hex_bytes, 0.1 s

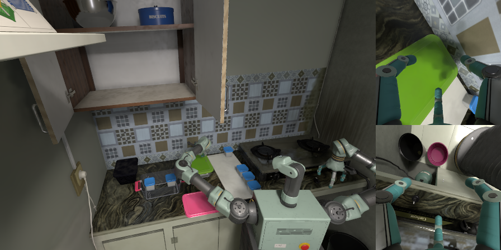R 837 850 928, 0 100 0, -100 0 4, 118, tips 0 -67 147, 58 34 146, -58 34 146. L 24 861 1288, -25 74 63, -9 -66 74, 98, tips 0 57 147, 50 -28 147, -49 -28 147. Base. Camera 1864, -2 43 90, 100 4 0

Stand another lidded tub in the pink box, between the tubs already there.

8008008008008008002C28008008008008008008008008006E68518267C57E67E54E8800800800800800800800800800800800800
